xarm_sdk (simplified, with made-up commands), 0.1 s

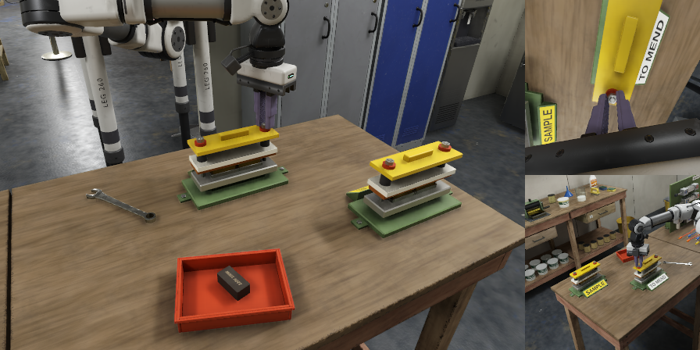R 620 101 997, 1 -1 -100, -90 -43 0, 13. Base. Camera 1266 -254 1343, -74 40 -55, 47 88 1
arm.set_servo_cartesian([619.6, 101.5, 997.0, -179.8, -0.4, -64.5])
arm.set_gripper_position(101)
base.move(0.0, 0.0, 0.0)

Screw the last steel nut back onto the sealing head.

arm.set_servo_cartesian([617.9, 95.4, 1019.0, -179.8, -0.4, -67.5])
arm.set_gripper_position(217)
base.move(0.1, 0.0, 0.0)
